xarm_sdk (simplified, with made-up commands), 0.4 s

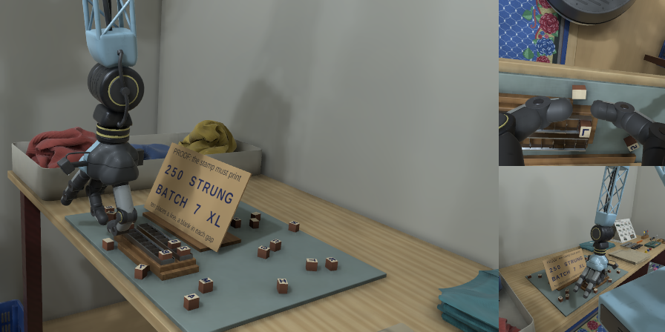R 446 63 56, -2 9 -100, -32 94 9, 20, tips 0 -23 158, 30 124 157, 0 20 160, -30 125 157. Base. Camera 288 -922 443, 40 88 -25, 92 -39 8
arm.set_servo_cartesian([445.6, 63.4, 56.2, 174.9, 0.3, -161.5])
arm.set_gripper_position(112)
arm.move_thumb(0.0, -23.1, 157.6)
arm.move_index(30.3, 124.0, 157.5)
arm.move_middle(0.0, 20.4, 160.3)
arm.move_ring(-30.3, 125.0, 156.5)
base.move(0.0, 0.0, 0.0)

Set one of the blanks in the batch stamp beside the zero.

arm.set_servo_cartesian([446.4, 63.1, 32.7, 174.9, 0.3, -161.5])
arm.set_gripper_position(111)
arm.move_thumb(0.0, -22.6, 157.6)
arm.move_index(30.3, 123.6, 157.8)
arm.move_middle(0.0, 19.9, 160.2)
arm.move_ring(-30.3, 125.5, 155.9)
